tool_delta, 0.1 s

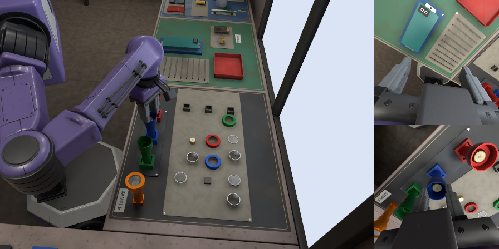R -84 593 556, 0 100 0, 54 0 84, 33. L 5 491 1020, 0 100 0, 35 0 -94, 94. Base. Camera 722, 3 75 66, 100 -4 0

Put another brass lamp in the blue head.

R500500500 L500500500 B500500500
